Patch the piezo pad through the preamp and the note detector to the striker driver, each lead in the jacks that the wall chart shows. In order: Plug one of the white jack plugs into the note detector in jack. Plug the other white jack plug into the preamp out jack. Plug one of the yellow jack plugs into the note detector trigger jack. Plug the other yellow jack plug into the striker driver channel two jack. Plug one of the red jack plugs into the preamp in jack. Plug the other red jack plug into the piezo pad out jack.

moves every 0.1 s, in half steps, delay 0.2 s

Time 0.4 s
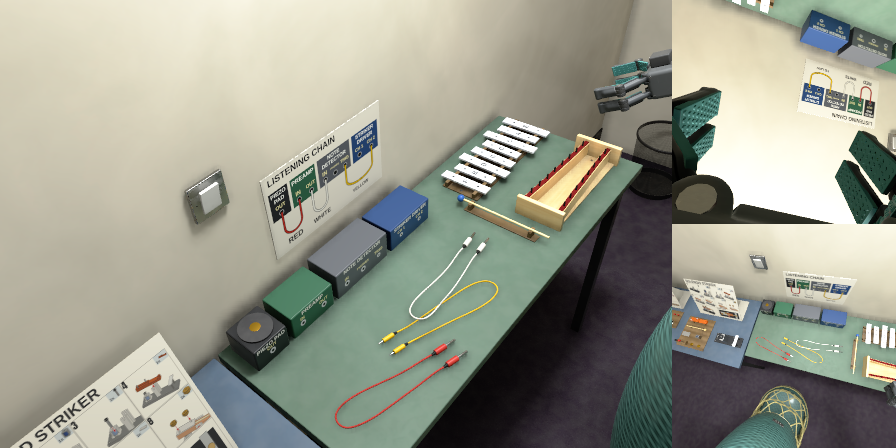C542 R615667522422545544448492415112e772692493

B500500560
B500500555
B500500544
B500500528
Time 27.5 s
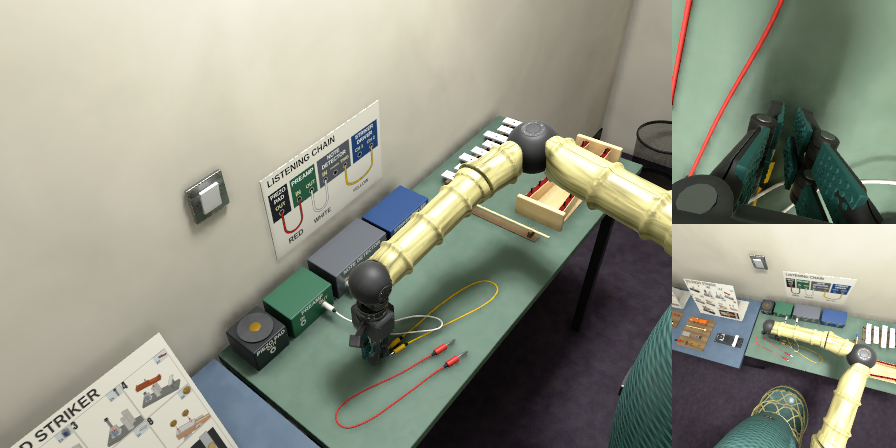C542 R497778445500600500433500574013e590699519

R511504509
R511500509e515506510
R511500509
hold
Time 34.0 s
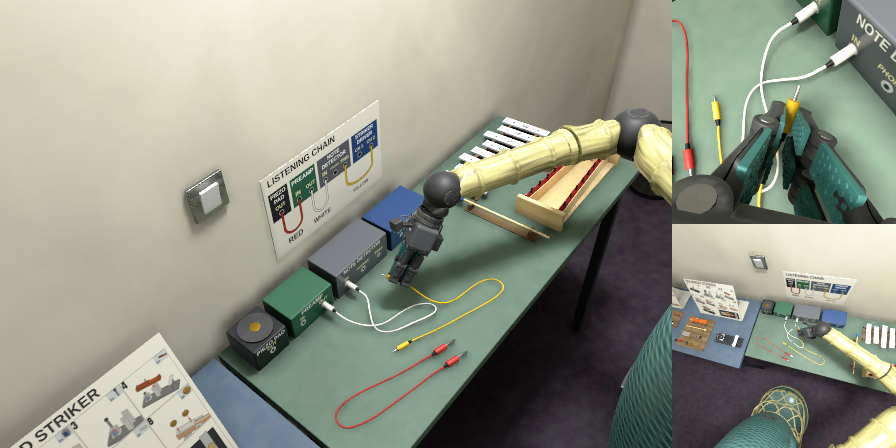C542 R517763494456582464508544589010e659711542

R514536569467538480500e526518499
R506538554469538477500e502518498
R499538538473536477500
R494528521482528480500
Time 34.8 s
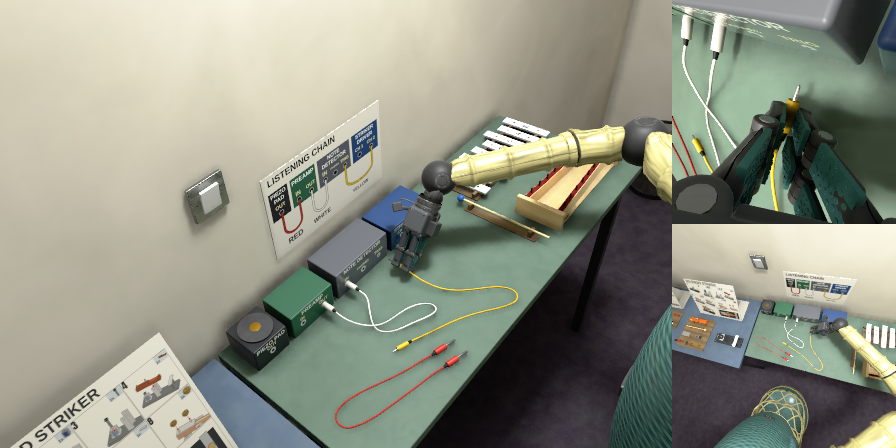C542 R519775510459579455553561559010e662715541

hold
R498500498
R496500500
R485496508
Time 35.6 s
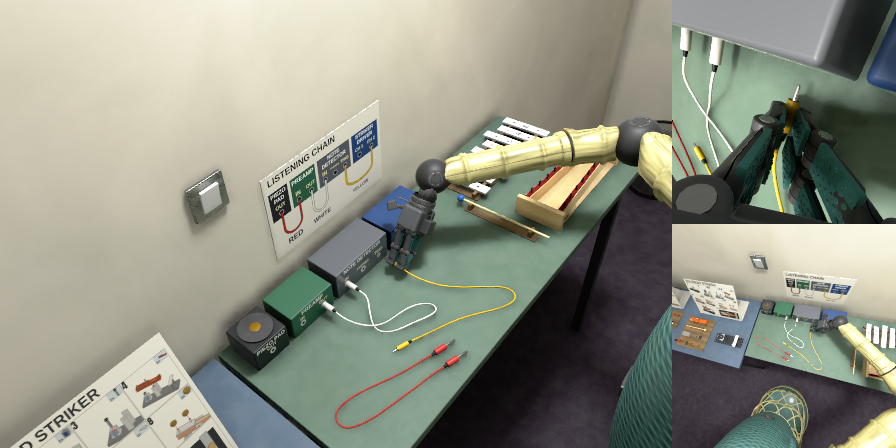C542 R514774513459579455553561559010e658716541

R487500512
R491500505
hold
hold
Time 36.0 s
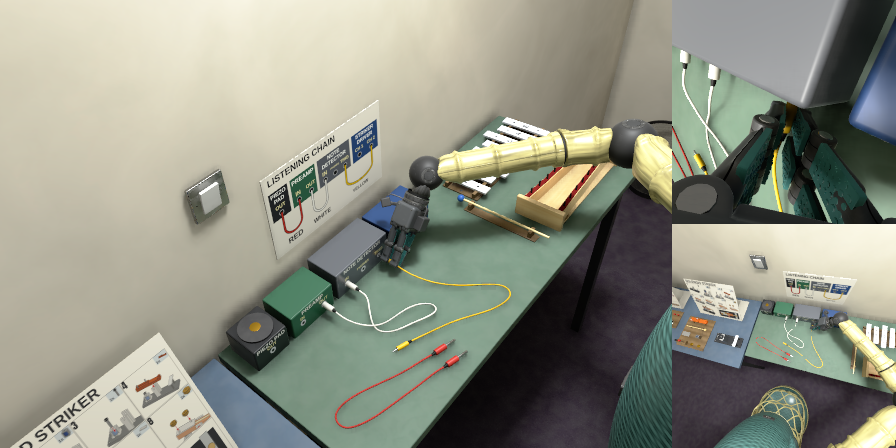C542 R512774515459579455553561559010e655716541

R495500505
R489500507
R489498509
R489498509
R487500512
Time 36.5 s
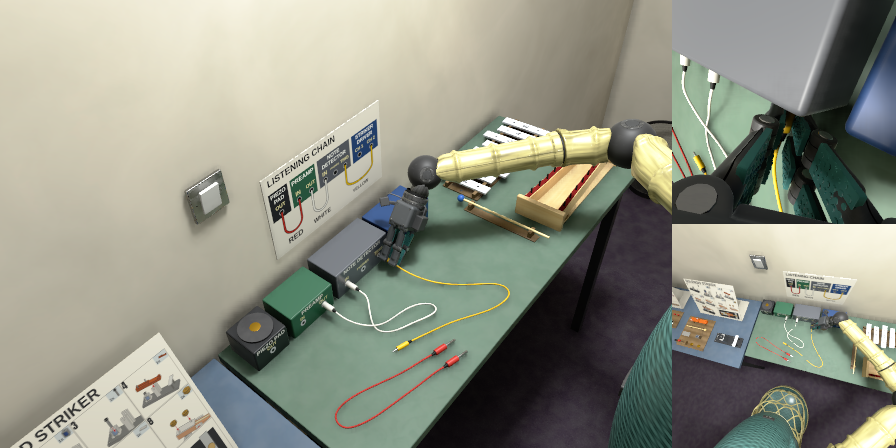C542 R511774516459579454553561558010e654716541

R487500512
R491500507
hold
hold
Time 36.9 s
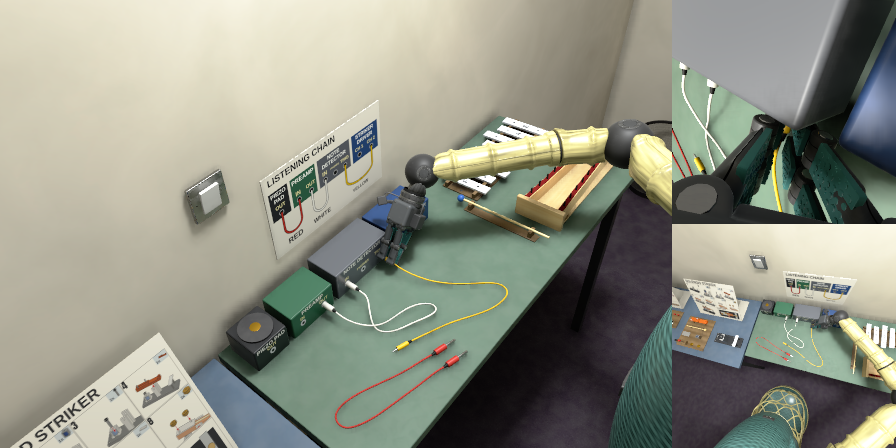C542 R510774517460579454553561559010e653716540

R496500500
R500500498
hold
R502498498
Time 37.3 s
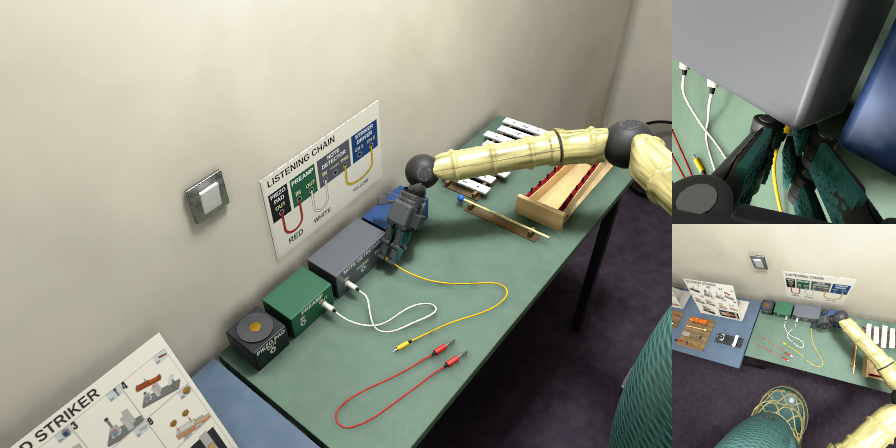C542 R510774517459579455553561558010e653716541

hold
hold
R500498498500500500526
hold
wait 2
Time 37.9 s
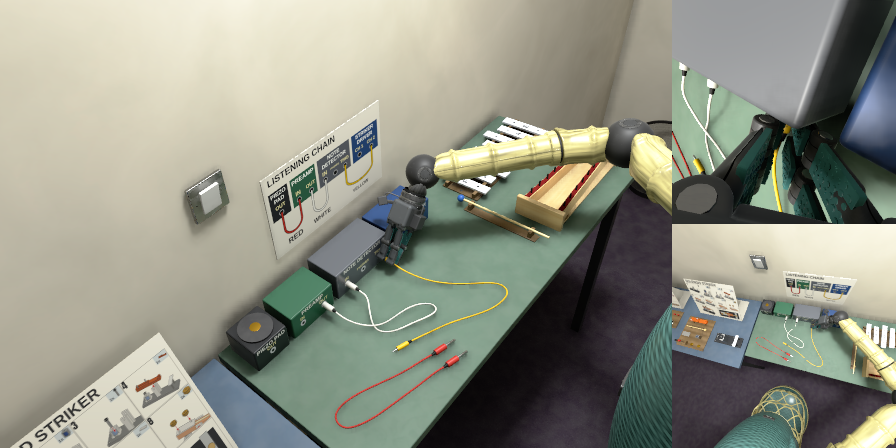C542 R510774517459579455554561558015e653715541

hold
hold
R506494499
R514486502e518498502
R524476495502496504500e529494503
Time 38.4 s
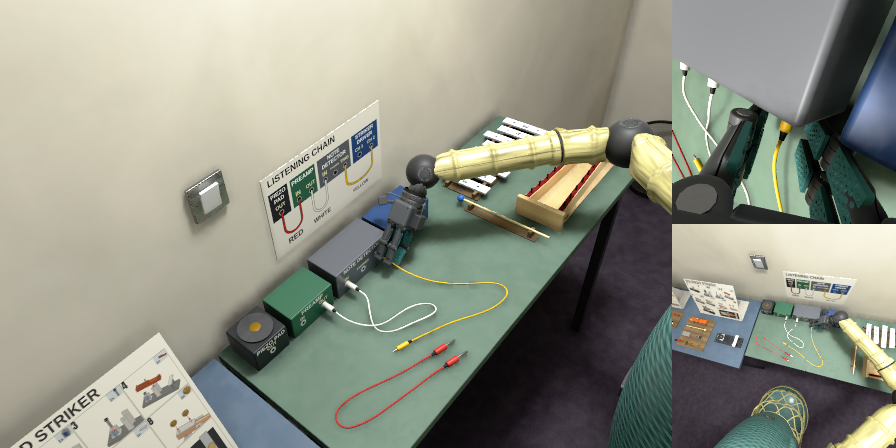C542 R510774517459579455553561558036e654715541

R528472481509488509500e534494502
R528472462518478516500e536490502
R523480441525470521500e528496501
R515484426529464523500
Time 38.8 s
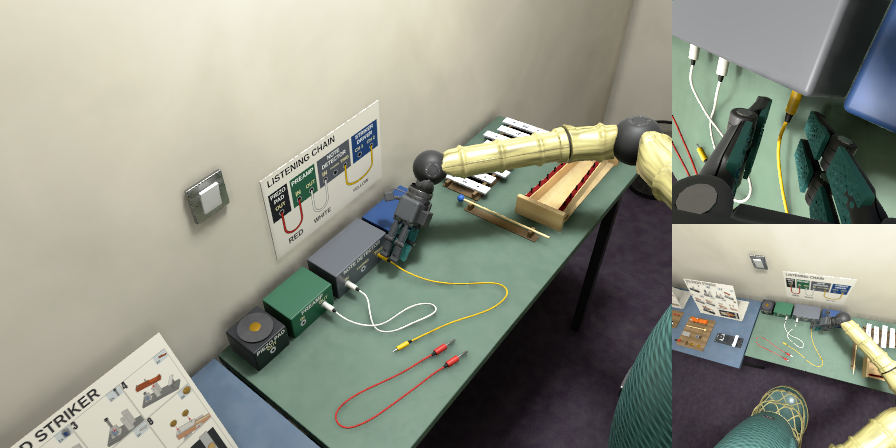C542 R515769514458579456547561564036e661714541

R510488418533462520500
R506490415536460518500
R502492411536460514500e476490501
R500496413535462510500e464486500
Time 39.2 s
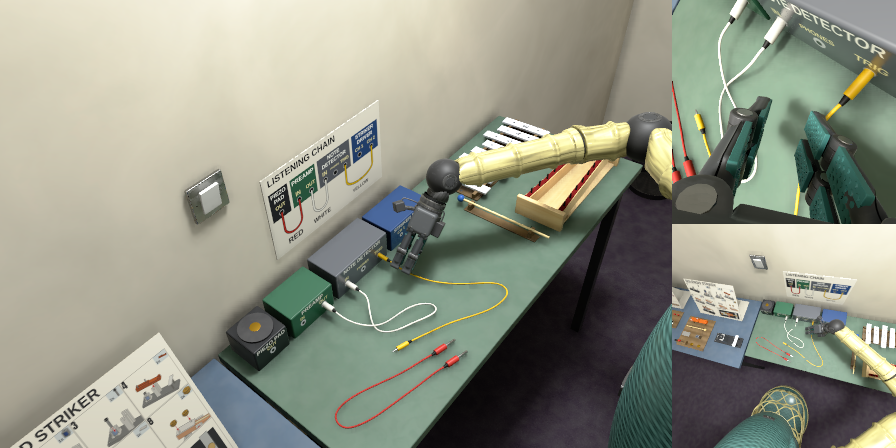C542 R519766496455582465513545588036e663711542

R498500414539462503500e448480500
R494500414538462498500e425472497
R492502412537462492500e409468493
R490504415536462484500e392466487
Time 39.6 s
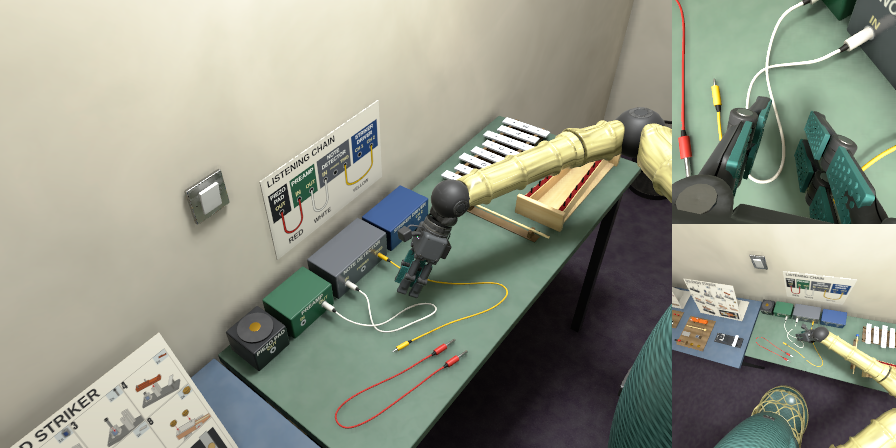C542 R519765480459588475488522597036e651707541

R490508419534464478500e379462478
R490514429531464470500
R489518443526466465500e372466461
R490518463518472466500e395478462
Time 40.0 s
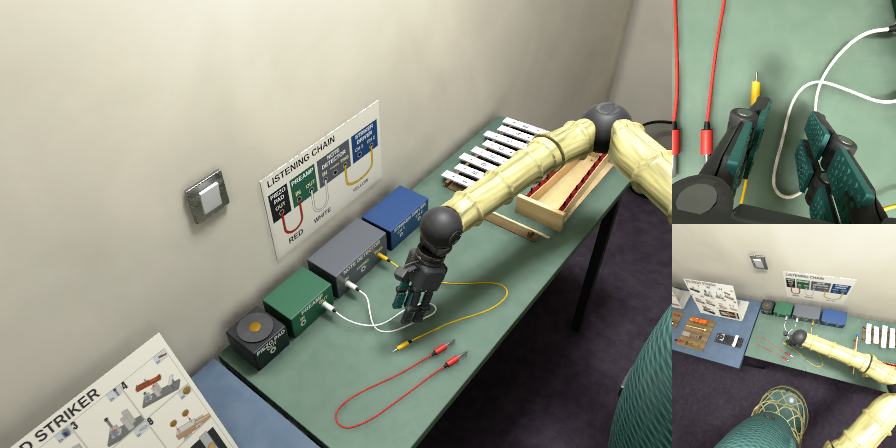C542 R518767462475596489462500592036e626699536

R494520483511482473500e424488469
R495512493506490483500e453492479
hold
hold
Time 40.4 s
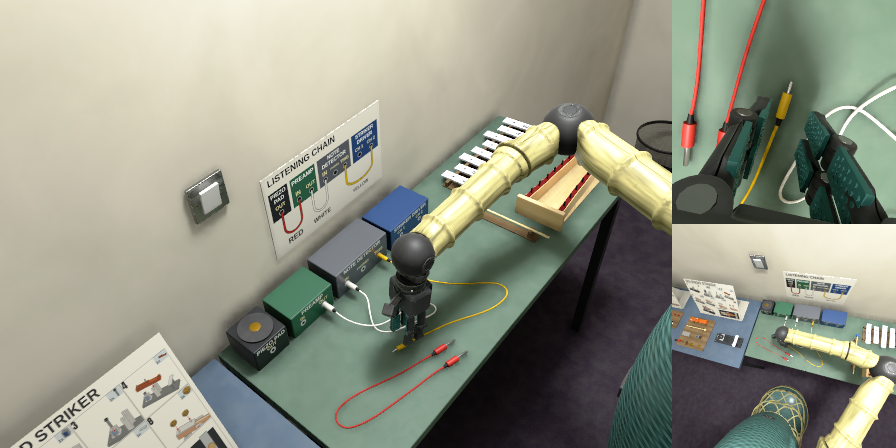C542 R516771455498600499445500584036e610696530

R500498500500500500500
hold
R502508500500502500485
R504522500500506500500
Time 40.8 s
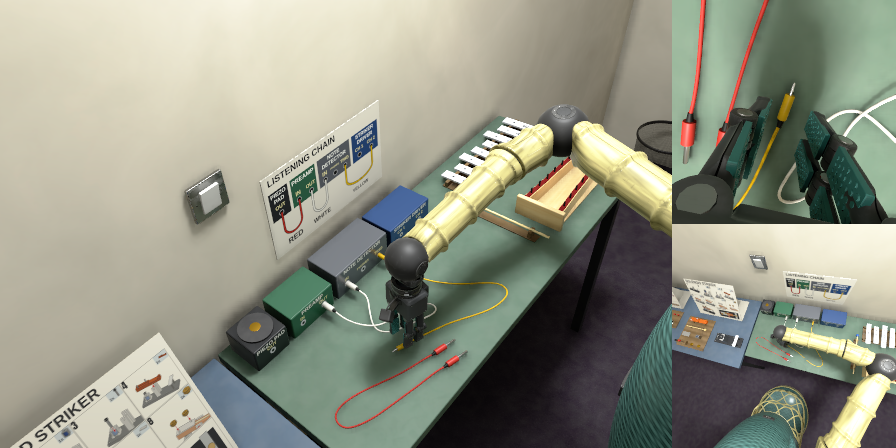C542 R516771455500600500444500583036e609696530

R506532499500506500500
R504536500500506500500e502524502
R502530500
R500520500
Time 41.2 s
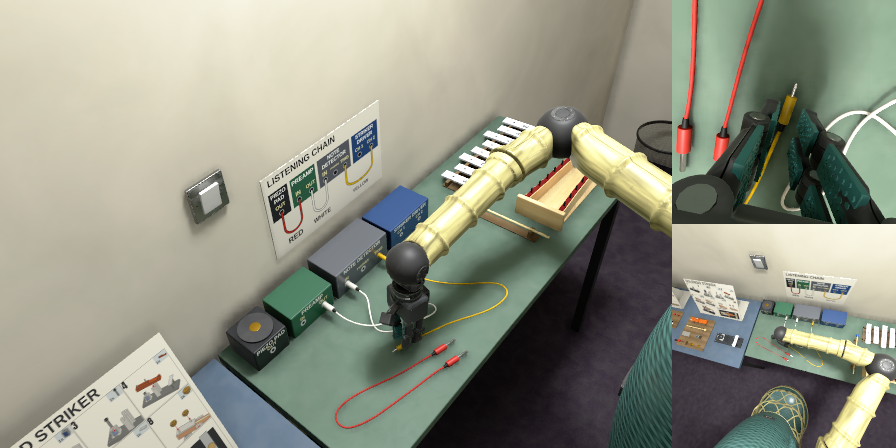C542 R517776455500600500447500585021e609699530

R500510500
hold
R500502500500500500479
hold
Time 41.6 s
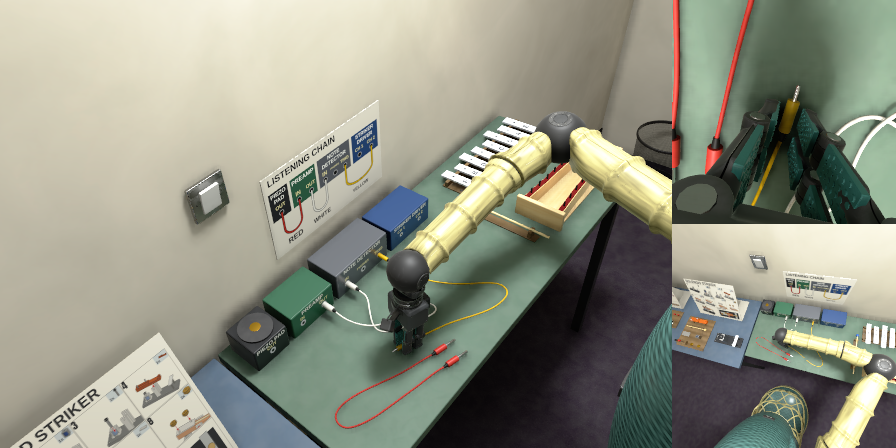C542 R517780455500600500448500585021e609700530

hold
hold
hold
hold
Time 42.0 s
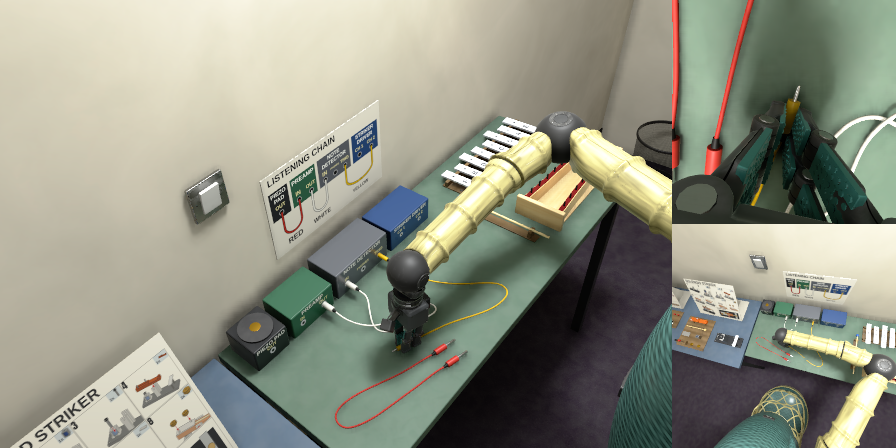C542 R517780455500600500448500585010e609700530

R502482502498502504500
R505462507497506510500e530490513
R515446522492512519500e568492528
R523440542487518526500e601492536
R532442565483524528500e632500541
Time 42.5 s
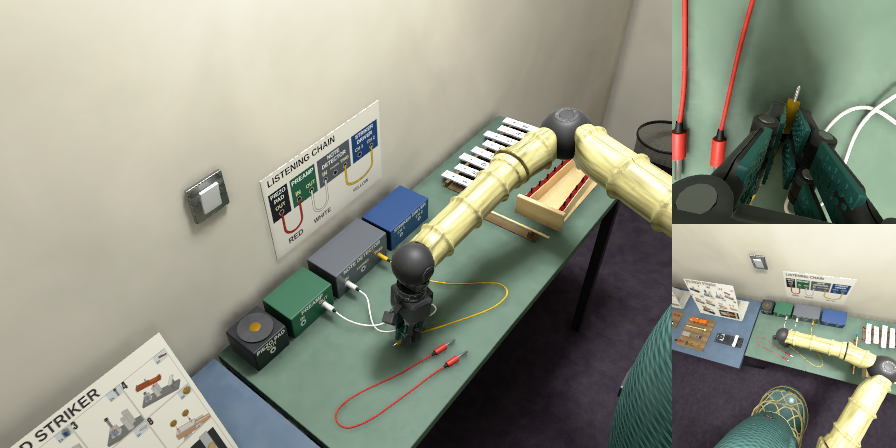C542 R518774457492600497452499588010e616698533

R540452582479526529500e651514536
R544462596475528525500e663520529
R546472599472528521500e657518518
R546486601472530515500e646526507
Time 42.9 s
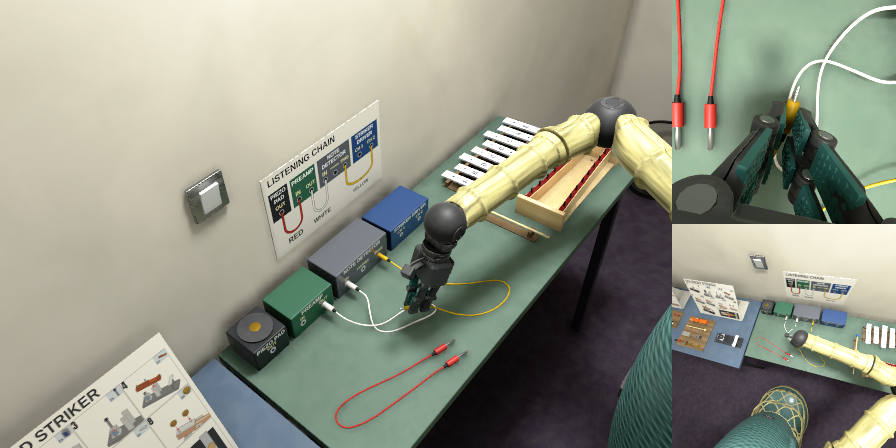C542 R526763474471595486470504595010e647700541

R544492603471530509500e629526499
R542496604470530506500e608516493
R542502602468530502500e598518490
R540504602468530498500e577516489
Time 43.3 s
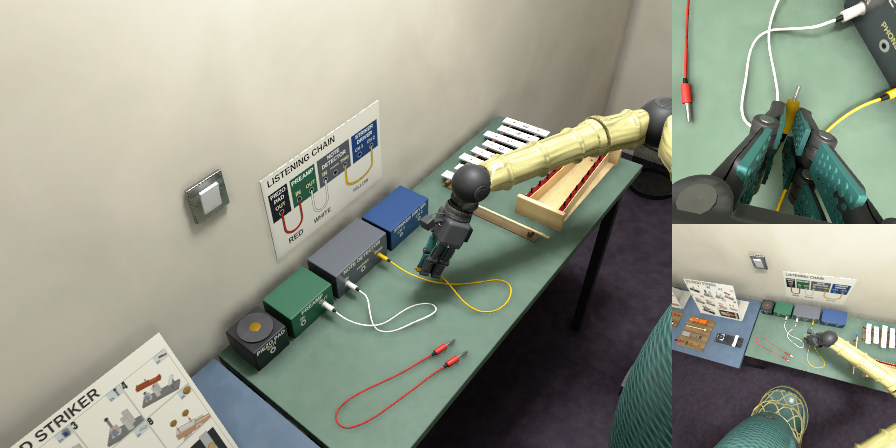C542 R535760497459587474491524597010e676704542

R539510604469532494500e559512489
R537516604471532489500e543510491
R534522601472530487500
R529530595472530485500
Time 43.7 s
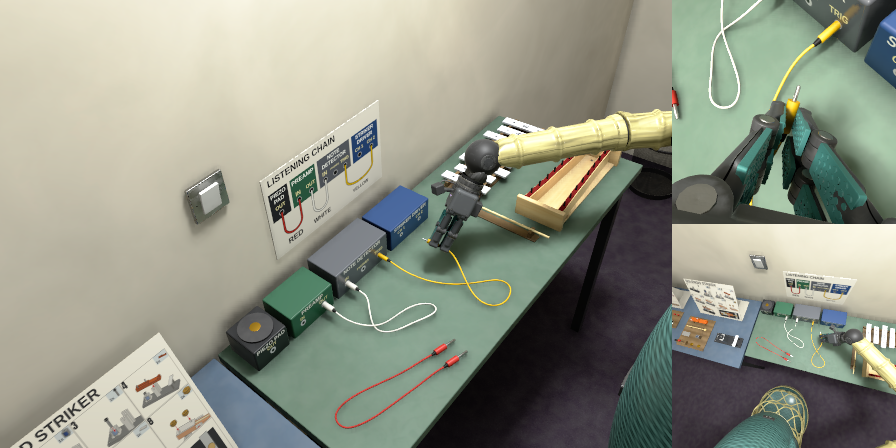C542 R544762520455582464515547587010e690707539

R522534588474530483500
R514538571475530479500
R504538550477528479500e476512505
R497532529484522484500e482518502
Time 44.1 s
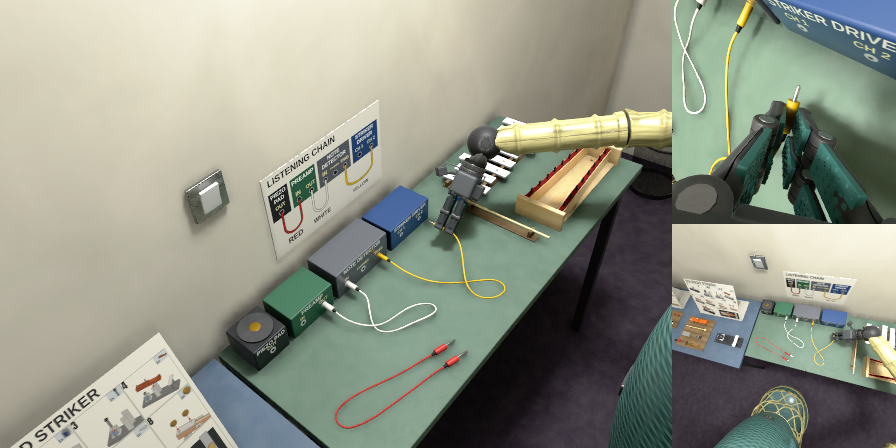C542 R549769539457579457539560570010e691709539

R496524515491516489500e488510501
R496512504
R498502498500502498500
hold
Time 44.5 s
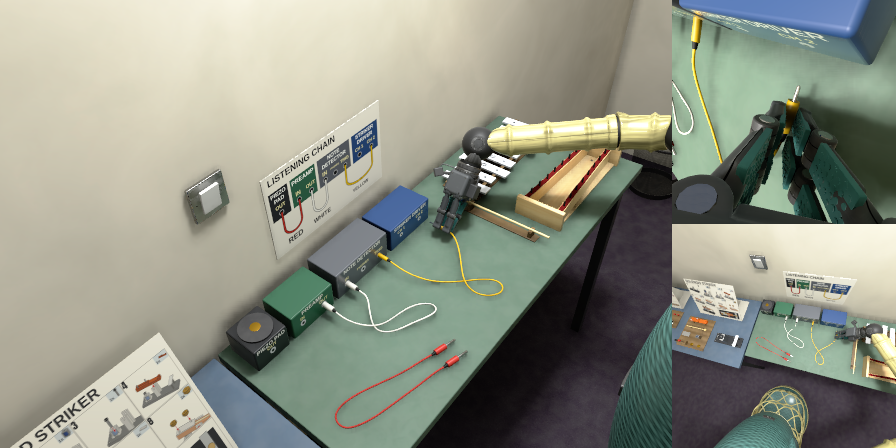C542 R548775543459579455553561559010e687711540

R498498498
R496500498
R487496506
R475494513500500498500
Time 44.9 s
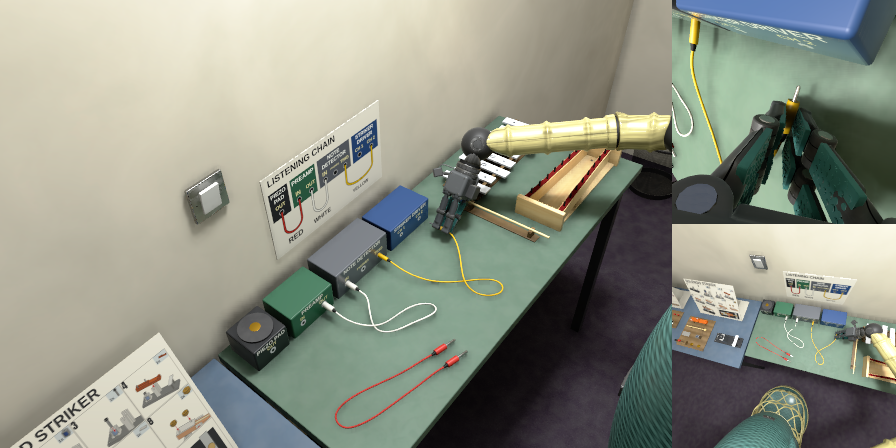C542 R548775543459579455553561559010e687711540

R474496517
R480500515500500500500
R485498512
R487496512
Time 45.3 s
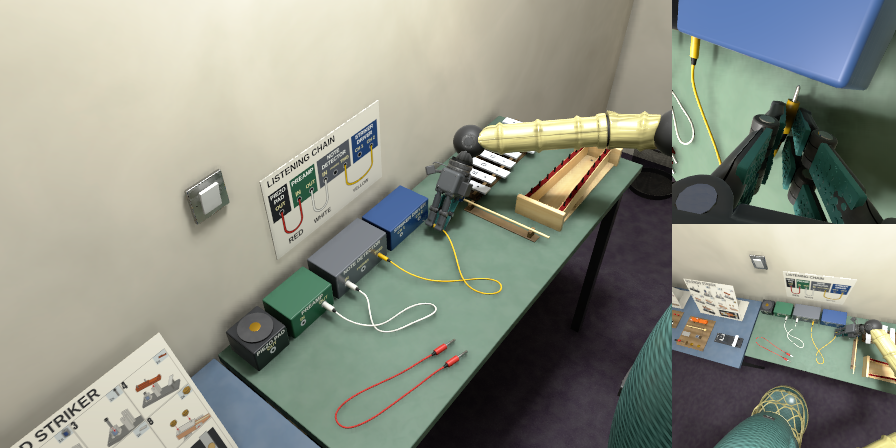C542 R543774546460579454553561559010e681711541

R491498507
hold
hold
hold
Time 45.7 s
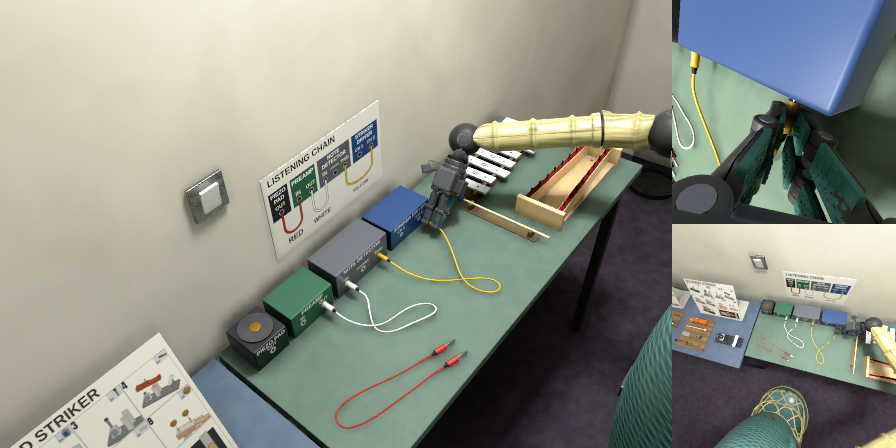C542 R541774548460579454553561559010e679711541

R495498505
R491498507
R489498509
R491498511e488506501
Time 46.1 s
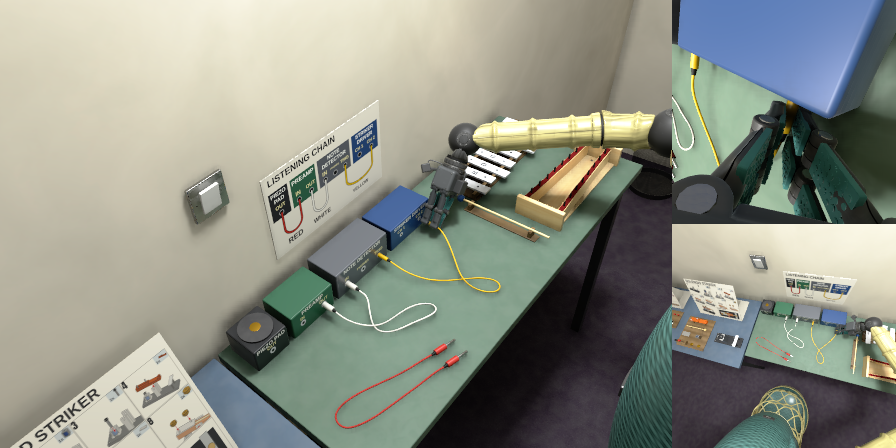C542 R540774549460579454553561559010e678711541

R489498511e488506501
R487498512e490502501
R489498509e492504501
Re498500500
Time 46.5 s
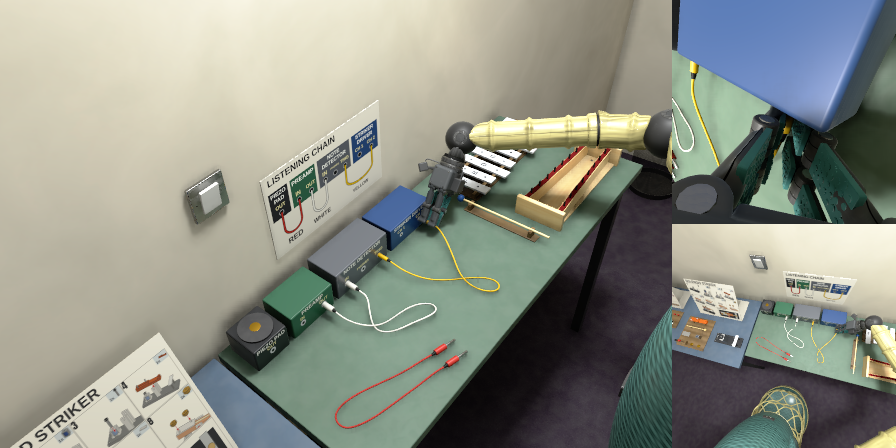C542 R539774550460579454553561559010e676711541

hold
hold
R496498502
R502498498
hold
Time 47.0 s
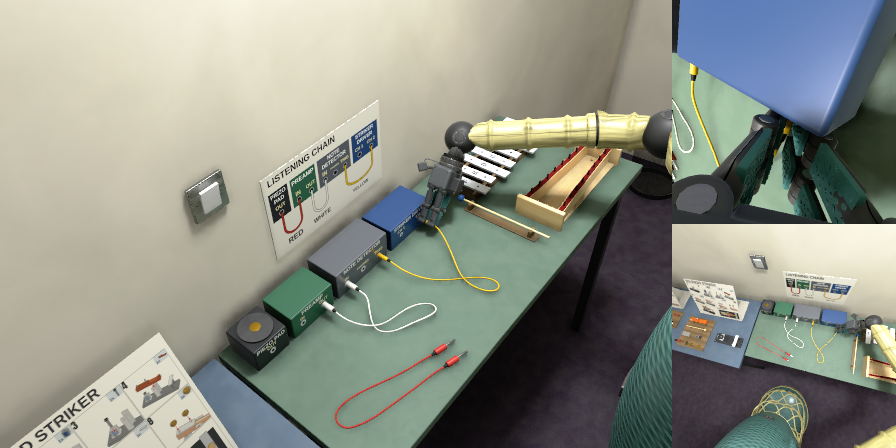C542 R539774550460579454553561559010e676711541

R504498498
hold
hold
R502498498500500500526
hold
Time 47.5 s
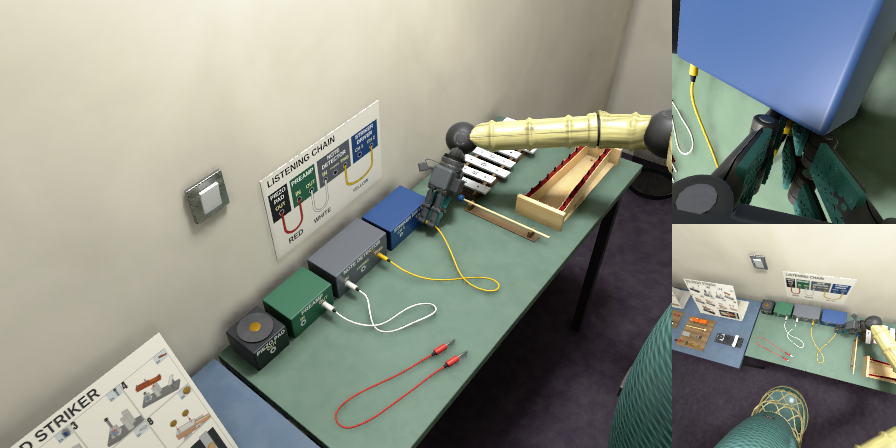C542 R539774550459579455553561559010e677711541

hold
hold
hold
hold
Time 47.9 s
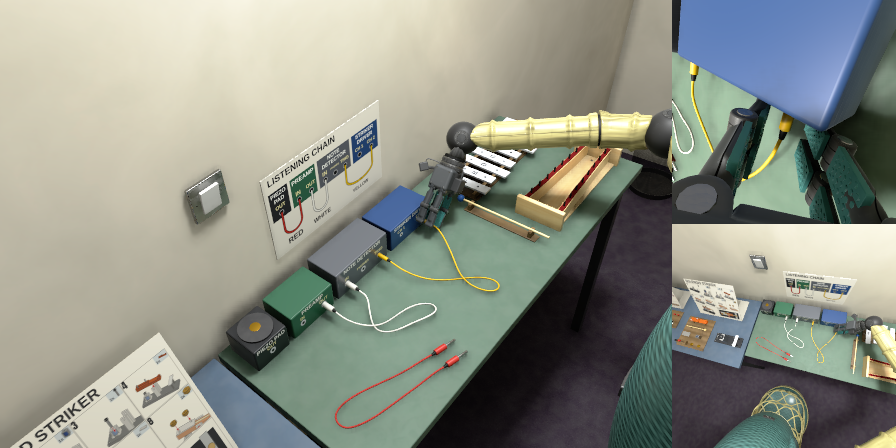C542 R539774550459579455553561559036e677711541

hold
Re494478503
Re496466502
Re494460503
Re490460503
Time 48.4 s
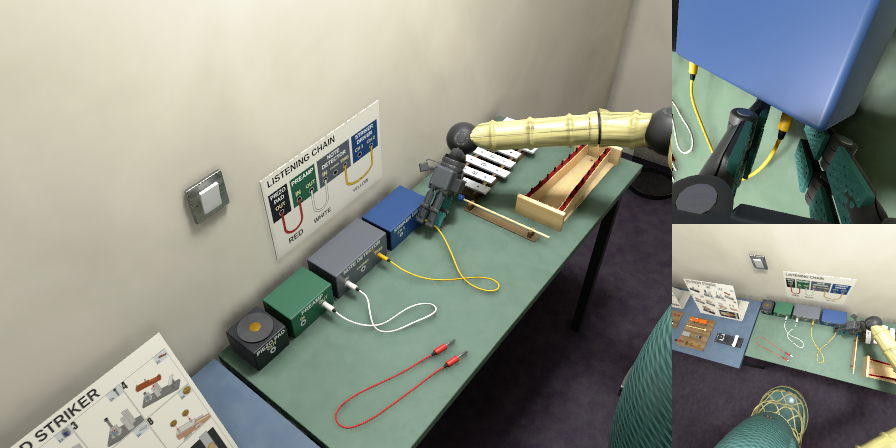C542 R539774550459579455553561559036e677707541

Re490460503
hold
hold
hold
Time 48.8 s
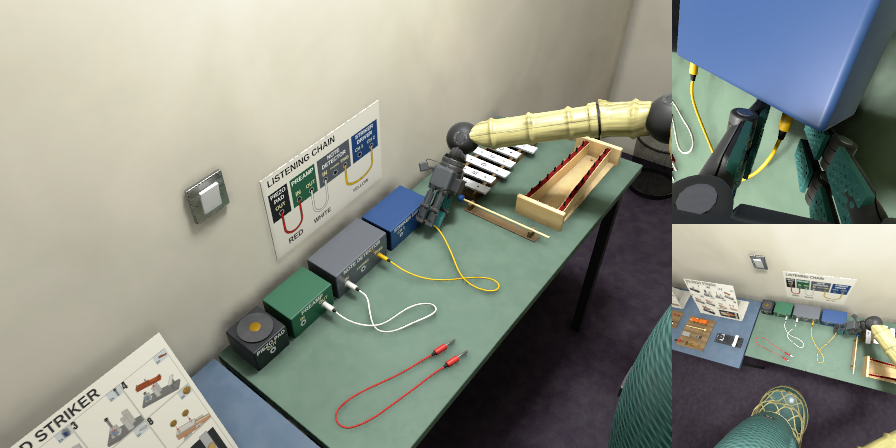C542 R539774550459579455553561559036e675700542

hold
hold
hold
hold
R500498500
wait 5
R502496498
R510488501
R520478498498502500500
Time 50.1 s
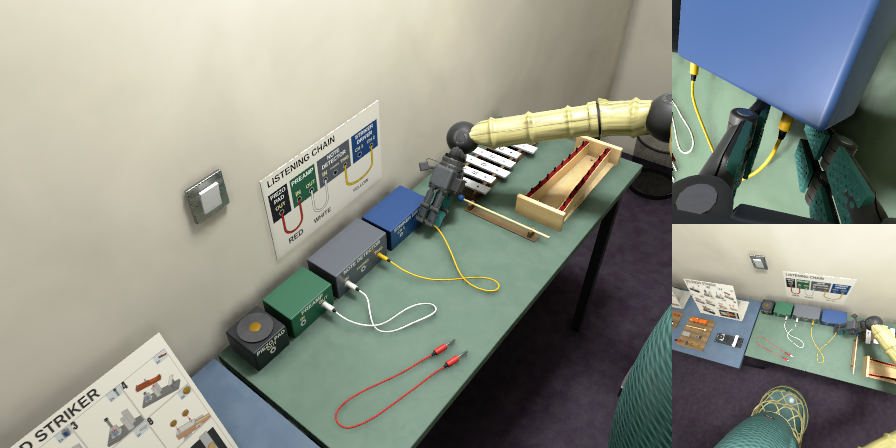C542 R540774550459579455553561559036e675700542

R524472479496510496500
R521470455493520491500
R512470428488532485500e496340486
R505474407484542482500e433224464
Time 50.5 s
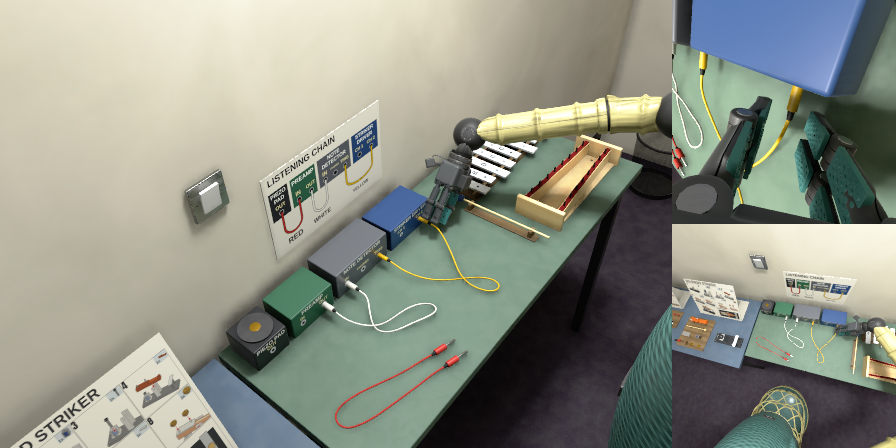C542 R544768544458579456561561551036e682697541

R501474387481554478500e409198446
R509472368480570470500e414210434
R517468357480584464500e414220420
R521472351479592460500e406238406
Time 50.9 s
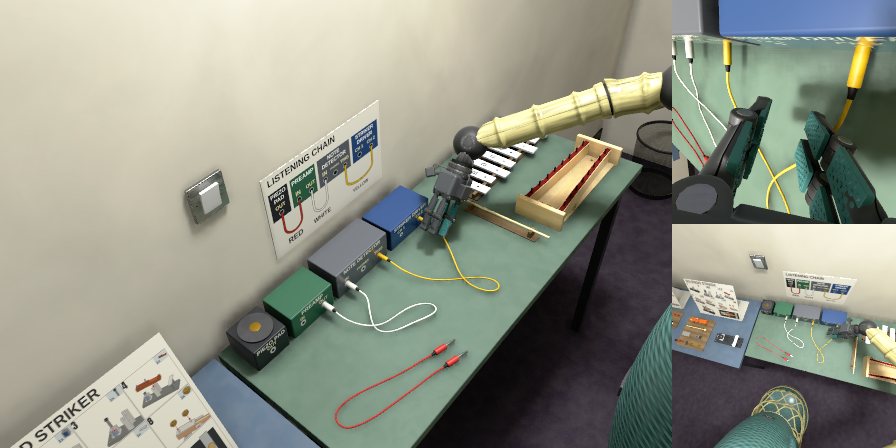C542 R540766529458578454569561539036e673672539

R516476347481592460500
R511480352483588462500
R500488363488576465500e370334390
R488496379493560471500e373384400
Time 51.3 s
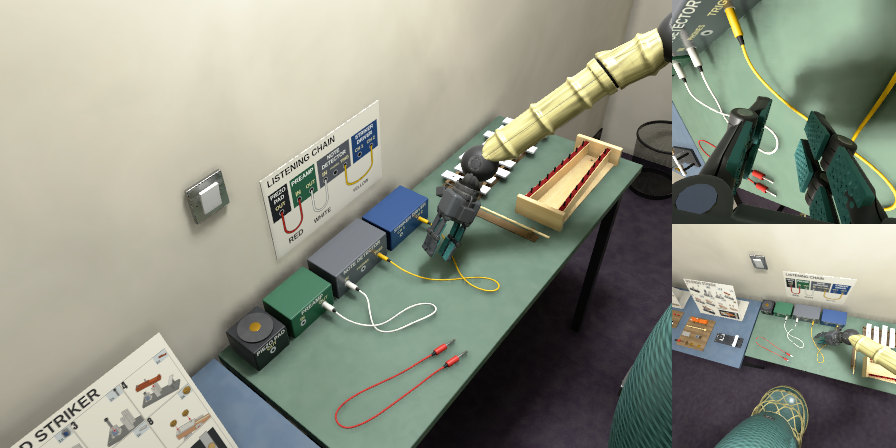C542 R540762502455583466589545493036e655633523

R482500395495546474500e378412402
R481502406495538478500e381428397
R481502412497534478500e384438391
R482504418499532478500e387446382
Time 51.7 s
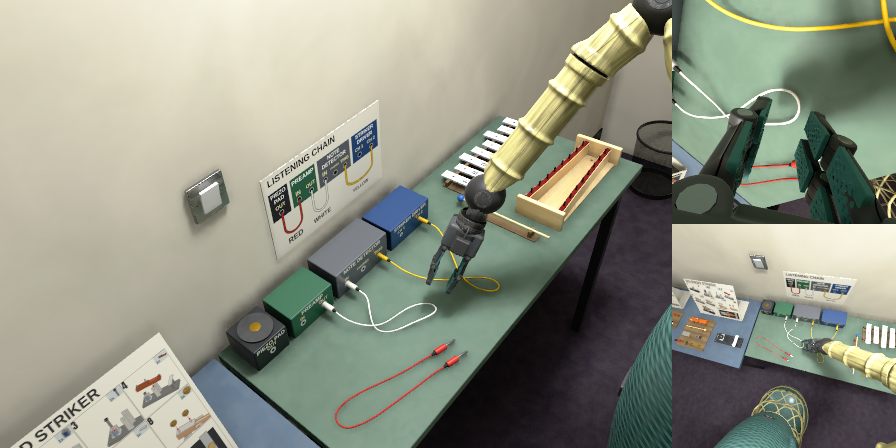C542 R538762479462590479586527457036e629612501

R483506423502530480500e391454376
R484510429504530479500e398466373
R484512433503530477500e409478378
R484516435505530475500e415490379
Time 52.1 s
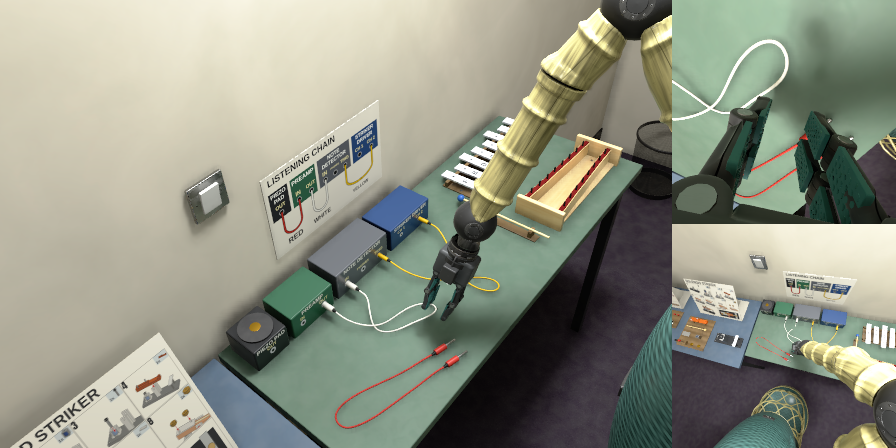C542 R534764462473596488577514438036e605601473

R485520439507532471500e415500377
R486524449508532469500e418512385
R488524467507524475500e436518417
R494520485504514483500e456518451
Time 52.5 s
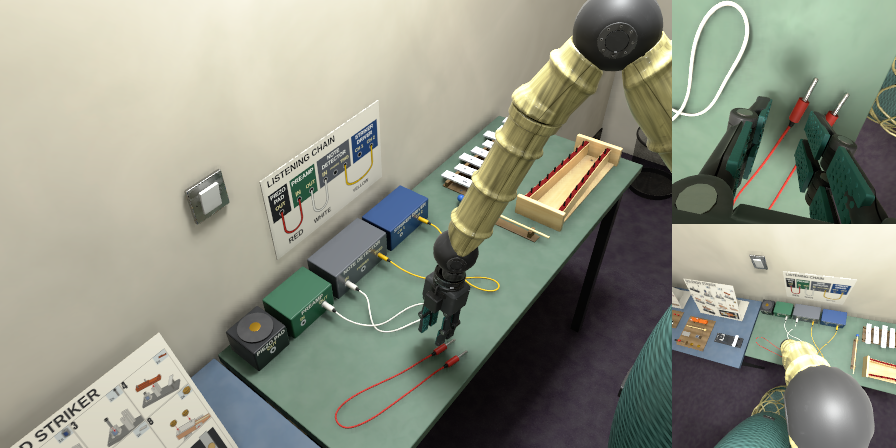C542 R531768449492600498562503421036e587601447

R500510498501506492500
R500502500
hold
hold
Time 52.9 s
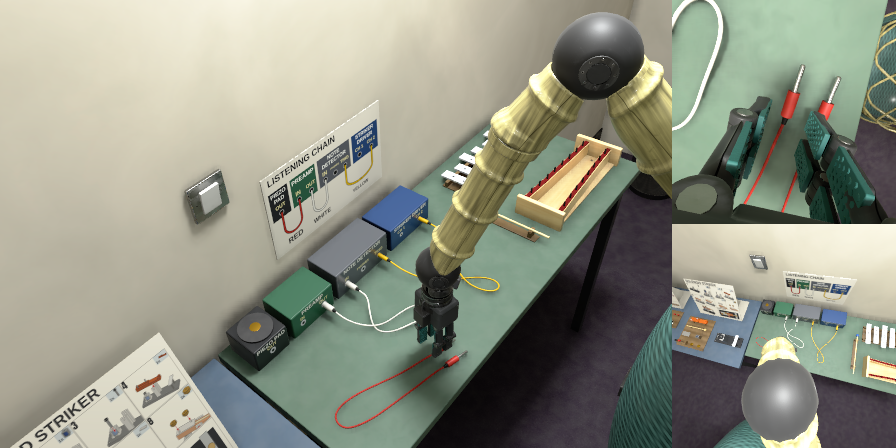C542 R531771447500600500556500417036e581604440

hold
hold
R502500502
hold
R500500502
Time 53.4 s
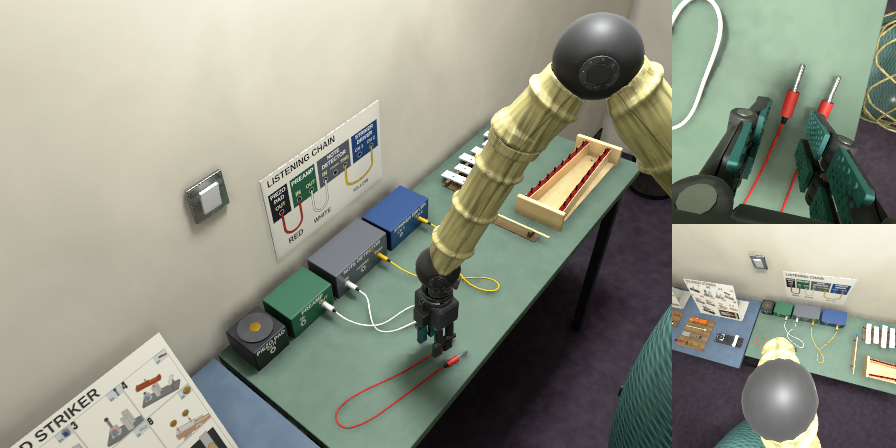C542 R531771447500600500557500418036e581604441

hold
hold
R500514496500502500488
R502530496
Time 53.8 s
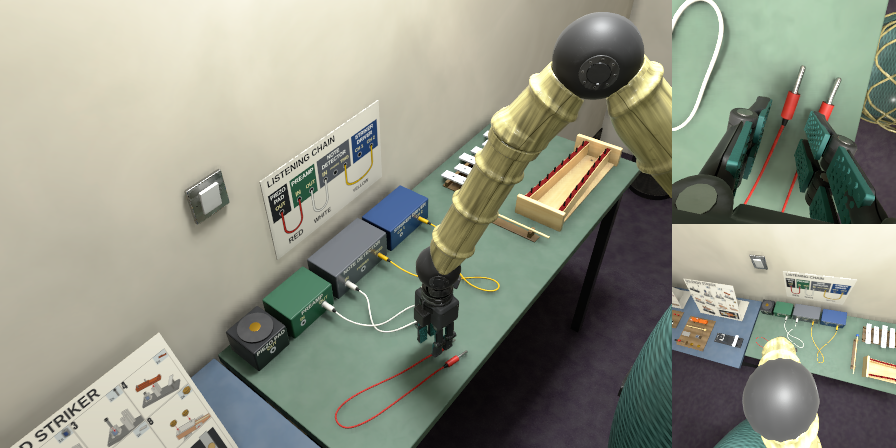C542 R531771447500600500557500418036e581604441

R500538496
R500536498
R502526498
R502516500
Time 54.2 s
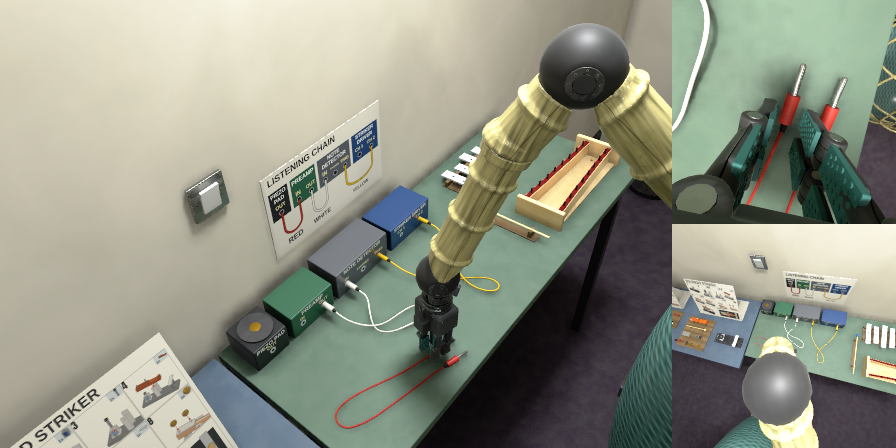C542 R531779447500600500556500417024e576609441

R500506500
hold
R500498500500500500476
hold
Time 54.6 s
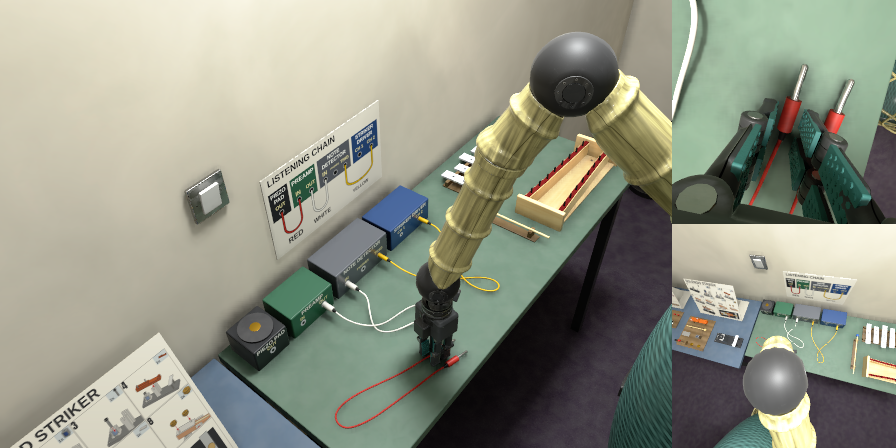C542 R531780447500600500556500417024e574610441

R500500500
hold
hold
hold
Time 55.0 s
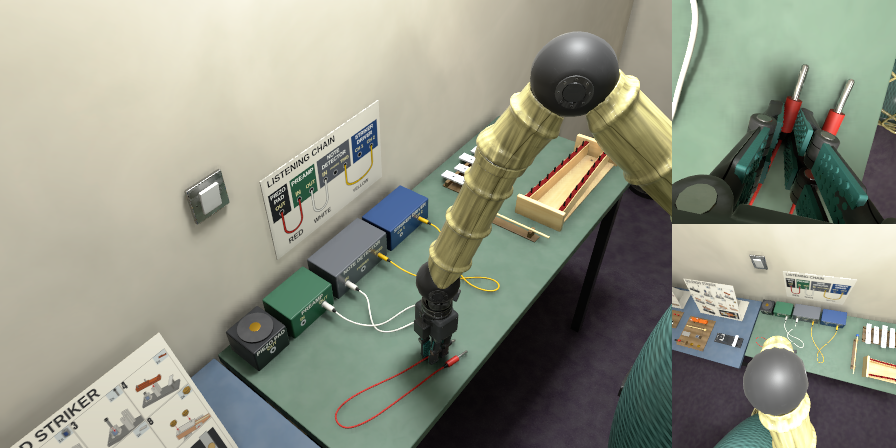C542 R531780447500600500556500417013e574610441

R500482500499496506500
R498464498498490514500
R492444499493478525500
R480434500490468533500
R460432505490460537500
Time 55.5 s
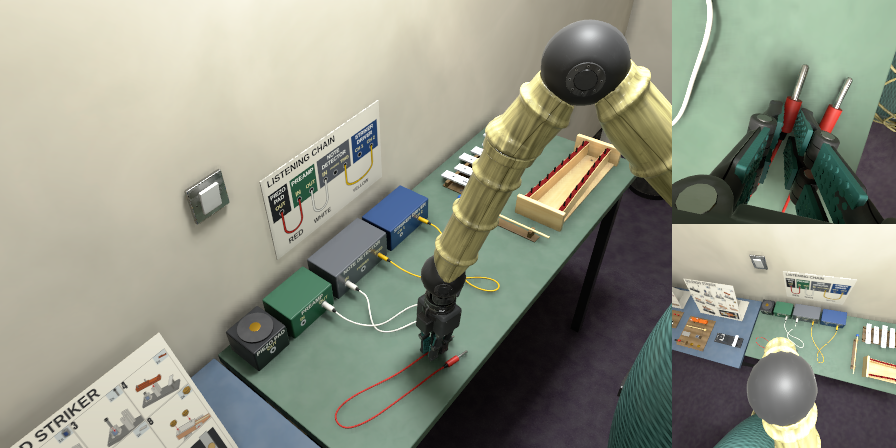C542 R530773446490599497562504422013e582605446

R442438505492456537500
R426450505494452537500
R418466508496450535500
R415480512500448532500
